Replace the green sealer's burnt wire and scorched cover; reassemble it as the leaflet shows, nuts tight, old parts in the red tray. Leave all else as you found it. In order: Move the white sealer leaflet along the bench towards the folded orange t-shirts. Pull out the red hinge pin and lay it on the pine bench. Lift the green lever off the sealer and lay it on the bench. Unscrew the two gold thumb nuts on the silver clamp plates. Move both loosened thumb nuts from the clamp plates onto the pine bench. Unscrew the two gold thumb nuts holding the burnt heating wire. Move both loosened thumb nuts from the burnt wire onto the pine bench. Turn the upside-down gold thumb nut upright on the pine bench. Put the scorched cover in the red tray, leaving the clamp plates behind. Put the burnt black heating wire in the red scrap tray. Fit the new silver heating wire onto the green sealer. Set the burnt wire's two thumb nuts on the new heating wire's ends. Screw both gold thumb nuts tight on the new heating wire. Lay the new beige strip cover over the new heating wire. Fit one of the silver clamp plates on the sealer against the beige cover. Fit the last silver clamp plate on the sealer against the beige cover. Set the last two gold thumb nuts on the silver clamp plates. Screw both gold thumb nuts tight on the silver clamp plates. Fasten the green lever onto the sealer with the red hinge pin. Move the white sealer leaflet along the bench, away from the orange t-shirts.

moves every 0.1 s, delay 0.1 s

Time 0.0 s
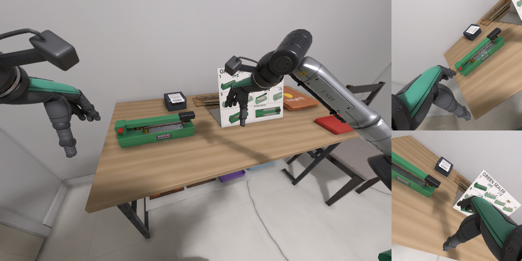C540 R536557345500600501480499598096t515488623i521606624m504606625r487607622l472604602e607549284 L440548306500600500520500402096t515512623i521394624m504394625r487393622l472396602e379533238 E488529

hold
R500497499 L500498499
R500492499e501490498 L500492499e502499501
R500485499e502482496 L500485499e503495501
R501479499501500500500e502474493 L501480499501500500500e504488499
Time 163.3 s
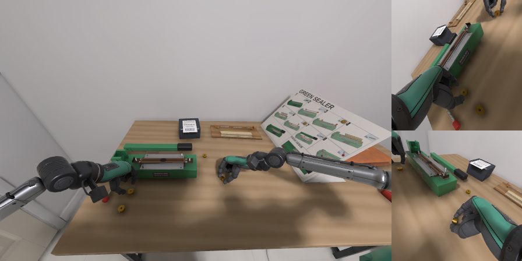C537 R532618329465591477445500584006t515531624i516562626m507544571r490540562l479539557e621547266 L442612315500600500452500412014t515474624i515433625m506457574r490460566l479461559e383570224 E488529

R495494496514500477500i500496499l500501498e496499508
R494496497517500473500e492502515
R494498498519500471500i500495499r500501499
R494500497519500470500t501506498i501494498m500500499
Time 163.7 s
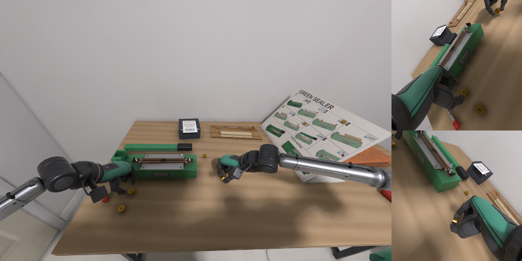C537 R531616329502600500446501584006t515532625i515562626m507544568r490541561l478540555e619548272 L442612316500600500452500412014t515474624i515433625m506457574r490460566l479461559e383571225 E488529

R494500497519501470500t501507498i501493498m500500498r500501498l501500499
R495501497519501470500t501508498i501492498
R495502497519500470500m500501498r500500498l500500498
R495504496518500470500m500501498e460524532
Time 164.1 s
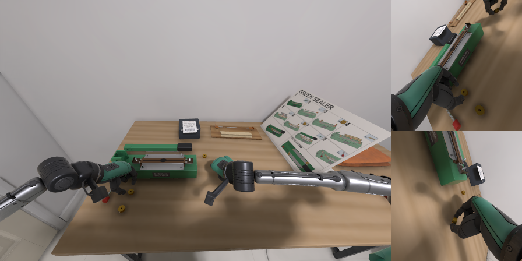C537 R531616329537590523447500585006t516532624i515562625m507544567r490542559l479540554e611554280 L442612316500600500452500412014t515474624i515433625m506457574r490460566l479461559e383571224 E488529

R495506496517500472500l500501499
R496509497514500477500
R497511497509500485500
R498510497504500492500t500507498i501493498
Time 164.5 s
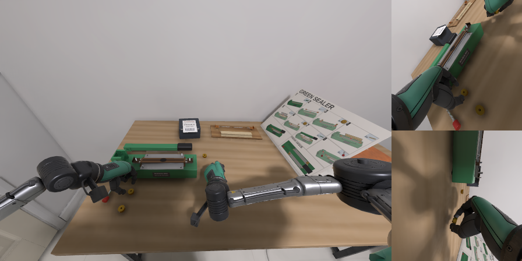C537 R530618328565564541448499585006t516532624i515562626m507545565r490542558l478541553e594565291 L442612315500600500452500412014t515474624i515433625m506457574r490460566l479461559e383570224 E488529

R499507498t500506499i501494499
Rt500505499i501495499m500499501r499500501l500499501
R500501500m500499502
Rr500500502l500499502
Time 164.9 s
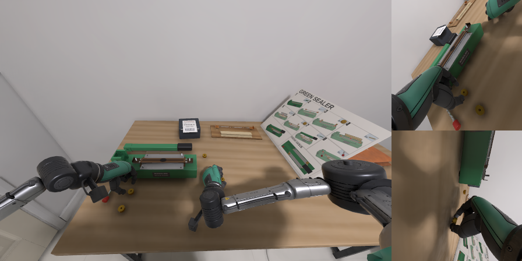C537 R530620328567561542448500585006t516532625i516562626m507544565r490542558l478541553e592566292 L442612315500600500452500412014t515474624i515433625m506457574r490460566l479461559e383570224 E488529

Rm500500502
R500500500
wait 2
Rt500502499i500497499
Rt501500500i500501500
Rt500499500
Rt500498500i500502500
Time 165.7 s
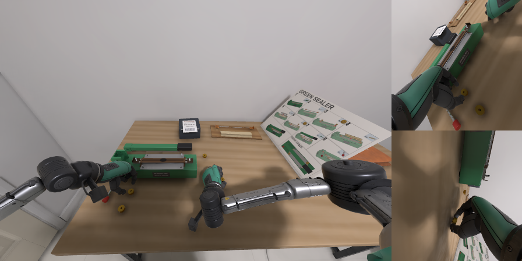C537 R530620328567562541448500585007t515531625i515563626m507544568r490542560l478540555e592566292 L442612315500600500452500412014t515474624i515433625m506457574r490460566l479461559e383570224 E488529

Rt500498500i500502500
Rt500497500i500503500
Rt500495500i500507500m500500502r500500502l500500502
Rt500496500r500498503
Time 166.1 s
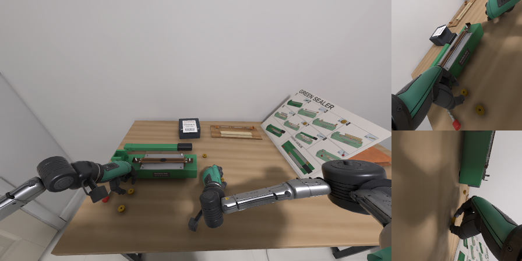C537 R530620328567562541448500585011t515528625i516565626m507544568r490542560l478540555e592566292 L442612315500600500452500412014t515474624i515433625m506457574r490460566l479461559e383570224 E488529

Rm499501503r500499504
Ri499502499m499500502r500499503l500500502
R500496500498500503500m500500502
R501490501495500508500i499499500m500500502r500500502
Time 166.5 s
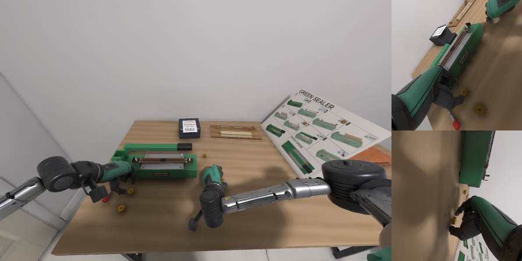C537 R530620328567562541448500585017t515525625i515571625m506544571r490540564l478540557e592566292 L442612315500600500452500412014t515474624i515433625m506457574r490460566l479461559e383570224 E488529

R502485501493500512500i500498500m500500502l501500501
R503484501492500514500m500500502
R503484501489500518500
R504484502485501524500l500499501
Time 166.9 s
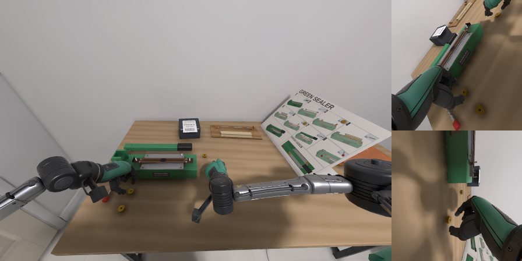C537 R530615328555576534447499585016t515525625i515569625m506544573r490540566l479540559e599562289 L442612315500600500452500412014t515474624i515433625m506457574r490460566l479461559e383570224 E488529

R505484503482501529500m500500501
R506484503481500531500
R505485503483500529500
R504488503486500524500
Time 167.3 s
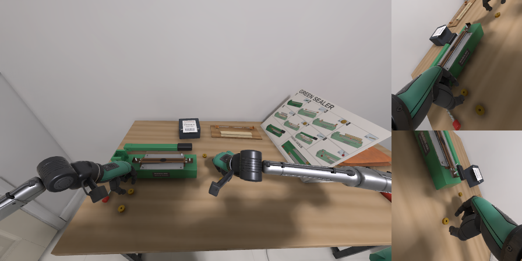C537 R531609328520597512448500585016t515525625i515569625m506544574r490540566l478539559e614552278 L442612315500600500452500412014t515474624i515433625m506457574r490460566l479461559e383570224 E488529

R503493502490500516500
R502497502495501508500 L500500500
hold
R500500500500500501500
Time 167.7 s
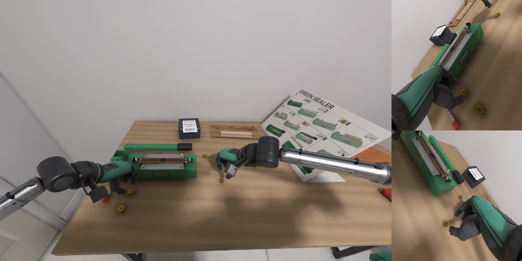C537 R531607329501600500448500585016t515525625i515569625m506544574r490540566l478539559e619546270 L442612315500600500452500412014t515474624i515433625m506457574r490460566l479461559e383570224 E488529

hold
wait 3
Rt500499500i500501501
Rt500492501i499510502
R500499500t500479502i500523502
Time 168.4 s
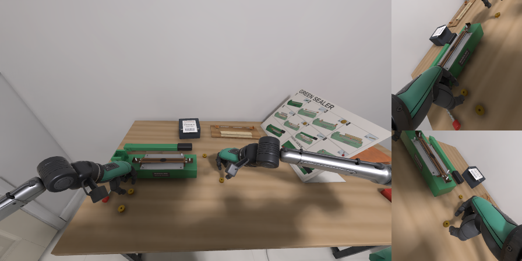C537 R531607329500600500448500585017t515524625i515570626m506544574r490540566l478539559e620546270 L442612315500600500452500412014t515474624i515433625m506457574r490460566l479461559e383570224 E488529

Rt500469499i500531498
Rt500471497i501526496
hold
hold
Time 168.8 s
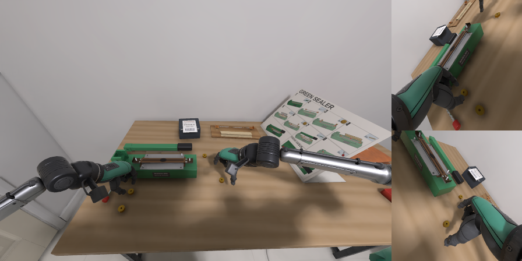C537 R531607329500600500448500585065t515493624i515603624m506544574r490540566l478539559e620546270 L442612315500600500452500412014t515474624i515433625m506457574r490460566l479461559e383570224 E488529

hold
hold
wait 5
R488497502500503501500t500510502i500488502e492502512 L495491504500503500500
R476495505500506501500t500515501i499483499 L489482510500505500500
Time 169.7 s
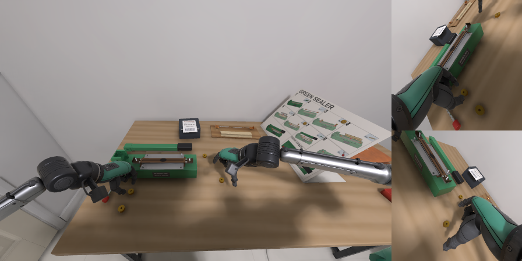C537 R531607329500600500448500586071t515488623i515605624m506544574r490540566l478539559e620546270 L442611315500600500452500412014t515474624i515433625m506457574r490460566l479461559e383570224 E488529

R466493507499508501500t500515499i499484496 L482474516500508500500
R463493508499509501500t500511495i500488489 L478470520500510500500
R461491508500510502500t500510488i501488484 L476466522500512500500
R461491508500510502500t501511484i502489488 L476467522500512500500
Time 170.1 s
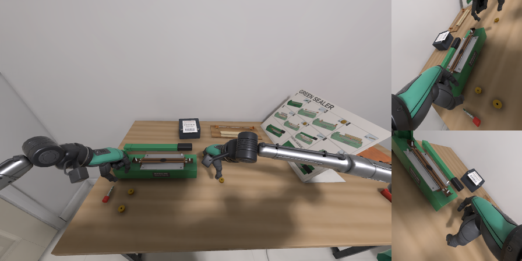C537 R516604332498600499459500591042t515506621i515583617m506544574r490540566l478539559e611551281 L435600322500600500441500419014t515474624i515433625m506457574r490460566l479461559e382568228 E488529

R461491507500509502500t501509487i502490493 L473472524500513500500
R461492507500509502500t501511493i500497499e463507528 L470479526500514500500
R461493508500510502500t501509498i501495500 L467486529500516500500
R461494508500510501500t500501499i500497499 L466492530500516500500
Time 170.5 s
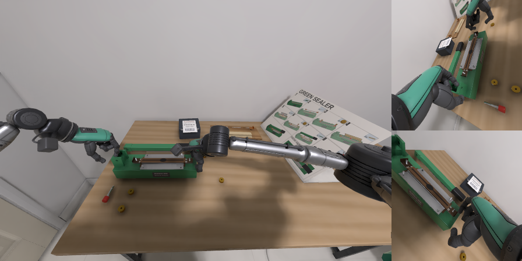C537 R500600335494600499472499596024t516519607i516573608m506544574r490540566l478539559e596555294 L423590332501600500427500432014t515474624i515433625m506457574r490460566l479461559e384565239 E488529

R461494507500509502500t500498500i500498500 L466495531501516500500
R461495508500509502500t500501500i500499500 L467496529501516501500
R461497508500510502500 L474496523501513501500
R462498507500510502500t500502500e457501511 L481497517500509501500
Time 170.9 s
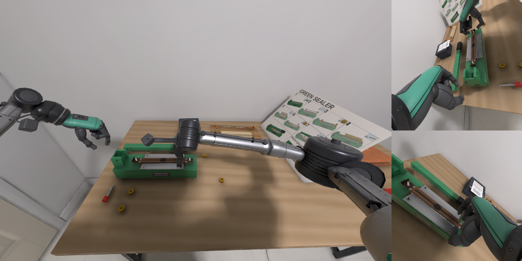C537 R484598338492600499485499599020t517521607i517570608m506544574r490540566l478539559e579558302 L410587345502600500413501451014t515474624i515433625m506457574r490460566l479461559e391562254 E488529

R468499505500509502500t500501499i500497499m500500499r500500499e463499507 L489499509500505501500
R475501504500507501500t500501500i500501500m500499500r499500500
R484505503500504501500i500501500r500500501 L499500500
R492508501m500500501r500500501
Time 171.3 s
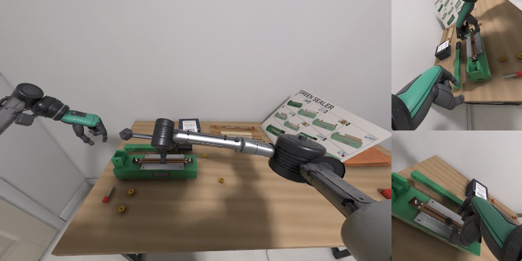C537 R471599341490599500497500600018t517523606i517569607m506543574r490540566l478539559e563559305 L406587348501600500410501457014t515474624i515433625m506457574r490460566l479461559e395557261 E488529

R498509501
R500509500
hold
R500502500
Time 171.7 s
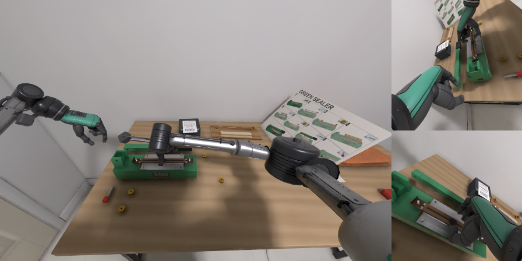C537 R470603341489599500498500600018t517524607i517570607m506544575r490540566l478539559e561561305 L406588348501600500410501457014t515474624i515433625m506457574r490460566l479461559e395557261 E488529

R500500500
hold
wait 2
R501504500
R501509500
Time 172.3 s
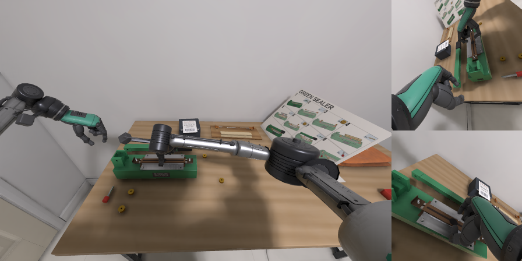C537 R470603341489599500498500600018t517524607i517570607m506544575r490540566l478539559e561561305 L406588348501600500410501457014t515474624i515433625m506457574r490460566l479461559e395557261 E488529

R500512499
R500511499
R500511500
R500510500
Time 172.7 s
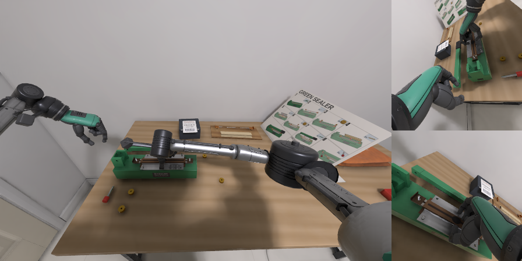C537 R470608341489599500498500600018t517524607i517570607m506544575r490540566l478539559e561563304 L406588348501600500410501457014t515474624i515433625m506457574r490460566l479461559e395557261 E488529

R500506500
hold
R500504500
hold
Rt501499501
hold
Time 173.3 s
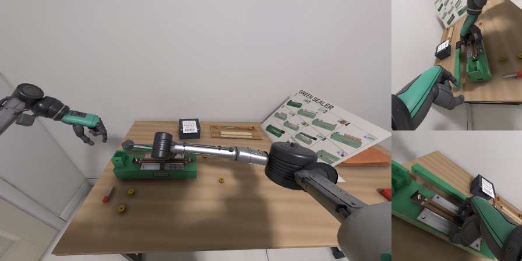C537 R469609341489599500498500600018t516524606i517570607m506544575r490540566l478539559e561564304 L406587348501600500410501457014t515474624i515433625m506457574r490460566l479461559e395557261 E488529

Ri500500501
hold
Rt502499501
R500501500
R500499500
R500497499i499500501
R500496499
R500496500t499500500
Ri500500499
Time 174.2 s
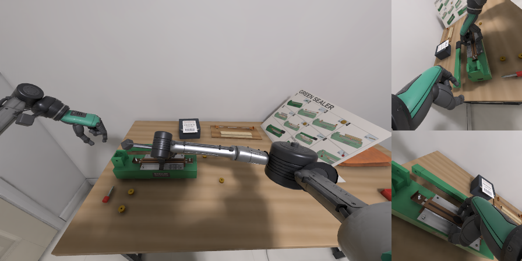C537 R470608341489599500498500600018t518523607i517570608m506544575r490540566l478539559e561563304 L406588348501600500410501457014t515474624i515433625m506457574r490460566l479461559e395557261 E488529

hold
R500499500
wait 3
Rt500506499i500495500
hold
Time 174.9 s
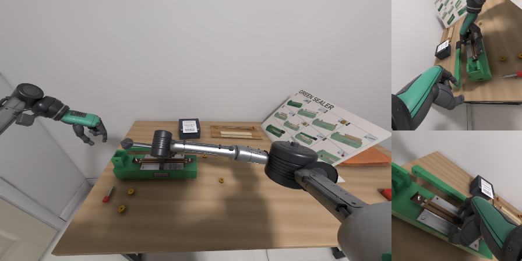C537 R470608341489599500498500600018t517523607i517570607m506544575r490540566l478539559e561563304 L406587348501600500410501457014t515474624i515433625m506457574r490460566l479461559e395557261 E488529

hold
Rt500502500i500495500
hold
Rt500496500i501495500
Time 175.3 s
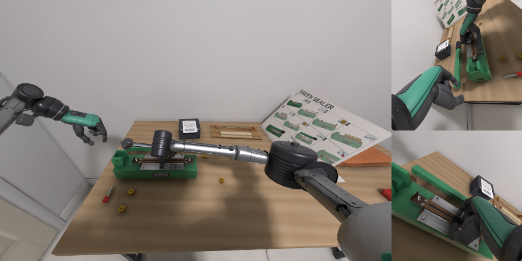C537 R470608341489599500498500600009t517529606i518564608m506544575r490540566l478539559e561563304 L406588348501600500410501457014t515474624i515433625m506457574r490460566l479461559e395557261 E488529

Rt500498500i500499500
Rt500502499i500497498m500500499r500500499l501500499
Rt501507498i501495497m500500497r500500497l501500497
Rt501508497i501493496
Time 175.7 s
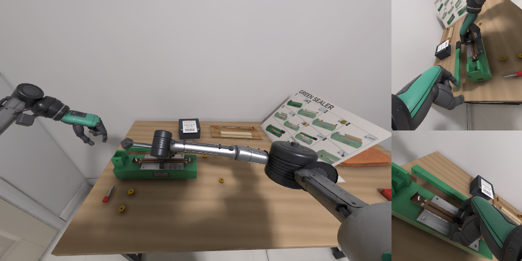C537 R470608341489599500498500600009t517528606i518562608m506544574r490540566l479539559e561563304 L406588348501600500410501457014t515474624i515433625m506457574r490460566l479461559e395557261 E488529

Rm500500497r500500497
Rt501508497i502491496m500500497r500500497l501500498
Rt501507497m500500497r500500497l501501498
R501499500m500500497r500500497l500501498
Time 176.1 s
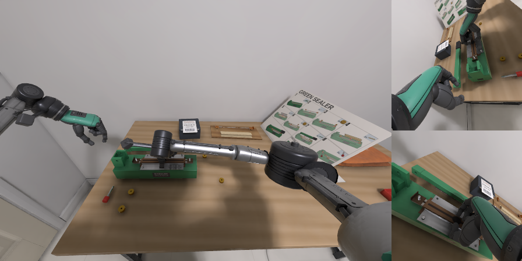C537 R470608341489599500497500600009t517529607i518563608m507544570r490540562l479539556e561563304 L406587348501600500410501457014t515474624i515433625m506457574r490460566l479461559e395557261 E488529

Ri501491496m500500497r500500497l500500498
R500498500m500500497l500500498
Rm500500497r500501497l500501498
hold
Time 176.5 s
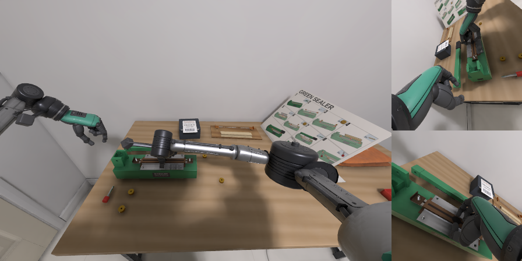C537 R470607341489599500498500600008t517529607i518563608m507544566r490540559l479540553e561563304 L406588348501600500410501457014t515474624i515433625m506457574r490460566l479461559e395557261 E488529

Rm500500497l500501498
hold
Rm500501498r499501499l500501499
R500496499e500495502
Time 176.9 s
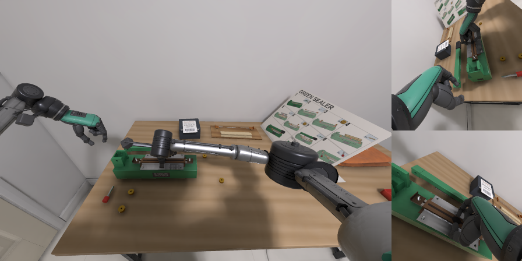C537 R470607341489599500497500600008t517529607i518563608m507544563r490541557l478541551e561563304 L406588348501600500410501457014t515474624i515433625m506457574r490460566l479461559e395557261 E488529

R500492499
R500489500r500502499
R500488500
R500486499
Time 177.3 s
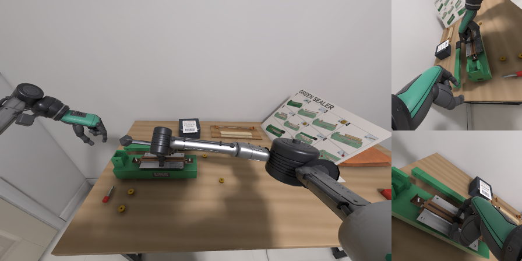C537 R470604341489599500498500600009t518529607i518563608m507545562r490543556l478542551e561561305 L406587348501600500410501457014t515474624i515433625m506457574r490460566l479461559e395557261 E488529

R501486497
R502489492
R503493483
R503496475500500499500
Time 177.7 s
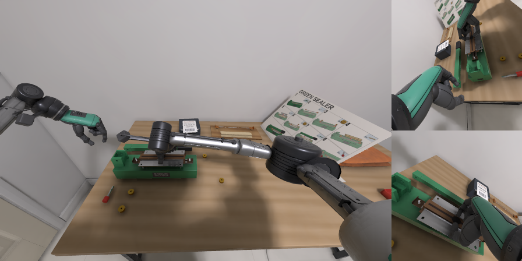C537 R470600339489599500498500600009t518529607i518562608m507545562r490543556l478542551e561560305 L406588348501600500410501457014t515474624i515433625m506457574r490460566l479461559e395557261 E488529

R504499471
R504501471500500499500e502502500
R504503471500500499500e501502500
R504506472500500498500e500504499
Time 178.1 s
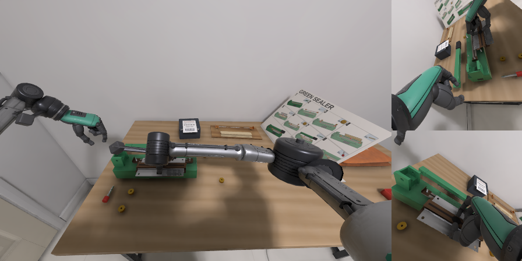C537 R472599327490600500498499600009t518529607i518562608m507545562r490543556l478542551e563561305 L406587348501600500410501457014t515474624i515433625m506457574r490460566l479461559e395557261 E488529

R504508473e500506497
R504511474e500508497
R504514475499500499500e500509496
R504516476t499507496e499510496
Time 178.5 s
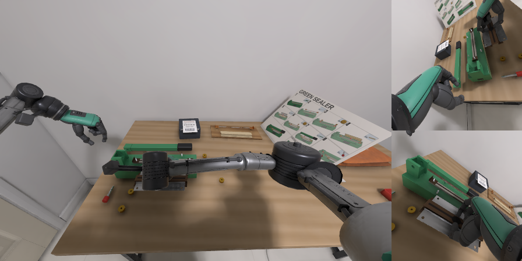C537 R474603316491600501498499600009t518529607i518562608m507545562r490543556l478542551e563563304 L406587348501600500410501457014t515474624i515433625m506457574r490460566l479461559e395557261 E488529

R503515477500500499500e498509496
R503517476e498510496
R503516476500500499500
R503516479
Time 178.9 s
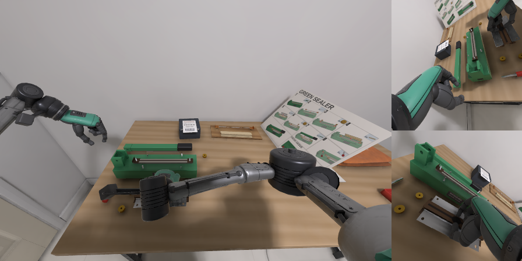C537 R475612305493600500498499600009t518529607i518562608m507545562r490543556l478542551e562569302 L406587348501600500410501457014t515474624i515433625m506457574r490460566l479461559e395557261 E488529

R502515486
R501512493
R501507497
hold
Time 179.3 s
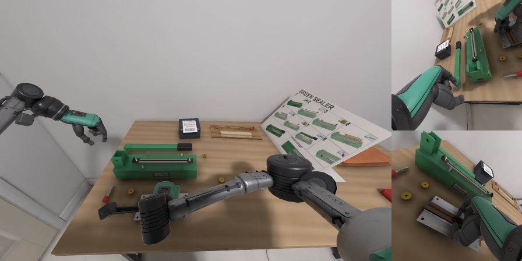C537 R476617301493600500498500600009t518529607i518562608m507545562r490543556l478542551e562571300 L406587348501600500410501457014t515474624i515433625m506457574r490460566l479461559e395557261 E488529

hold
hold
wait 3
R500505500500499502500
R500510500499499504500
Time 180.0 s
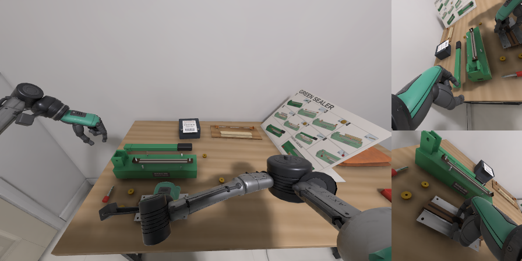C537 R476617301493600500498500600009t518529607i518562608m507545562r490543556l478542551e562572300 L406587348501600500410501457014t515474624i515433625m506457574r490460566l479461559e395557261 E488529

R501511500496499505500
R501507501493499505500
R500502503487500503500e510498500
R500498505481500500500
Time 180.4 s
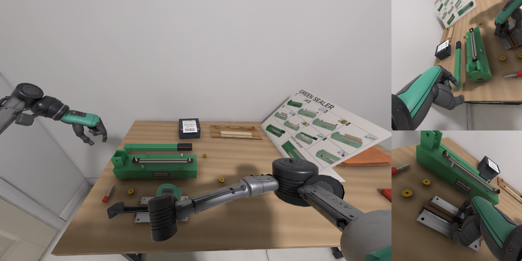C537 R476621301487599495496505600009t517529607i518562608m507545562r490543556l478542551e566573299 L406587348501600500410501457014t515474624i515433625m506457574r490460566l479461559e395557261 E488529

R500495506478500499500
R500495504477500500500
R500496502481500500500
R500497499486500500500
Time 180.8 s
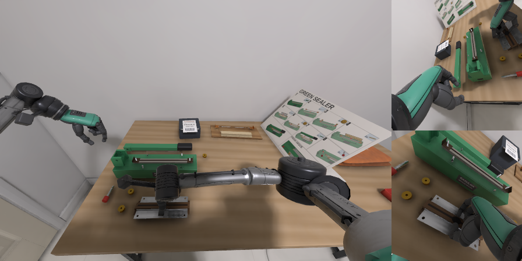C537 R476620302487593466496534594009t517529607i518562608m507545562r490543556l478542551e569572299 L406587348501600500410501457014t515474624i515433625m506457574r490460566l479461559e395557261 E488529

R500497494492500500500
R500498490
R501499489502500500500
R501499489507500500500e500498501
